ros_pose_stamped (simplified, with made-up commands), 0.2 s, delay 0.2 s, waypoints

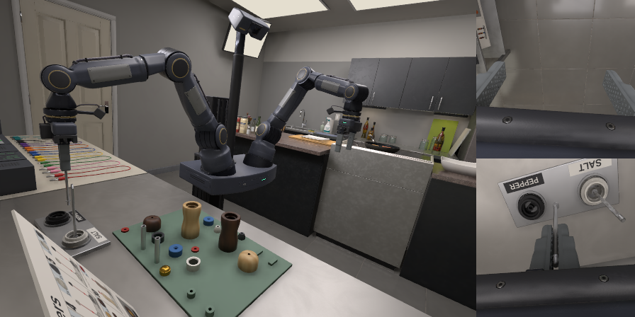R 92 -725 1064, 0 1 -100, 100 -4 0, 5. L 483 167 1139, 0 0 -100, 0 100 0, 110. Base. Camera 837 -842 1291, -67 70 -25, 70 70 11
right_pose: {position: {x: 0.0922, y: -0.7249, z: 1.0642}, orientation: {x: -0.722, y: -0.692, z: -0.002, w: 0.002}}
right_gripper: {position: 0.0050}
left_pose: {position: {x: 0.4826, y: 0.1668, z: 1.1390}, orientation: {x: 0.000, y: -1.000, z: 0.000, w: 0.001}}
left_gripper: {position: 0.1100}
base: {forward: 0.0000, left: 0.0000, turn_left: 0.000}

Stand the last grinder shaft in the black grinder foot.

right_pose: {position: {x: 0.0356, y: -0.7447, z: 1.0402}, orientation: {x: -0.722, y: -0.692, z: 0.000, w: 0.002}}
right_gripper: {position: 0.0000}
left_pose: {position: {x: 0.4828, y: 0.1672, z: 1.1389}, orientation: {x: 0.000, y: -1.000, z: 0.000, w: 0.001}}
base: {forward: -0.0001, left: -0.0002, turn_left: 0.001}
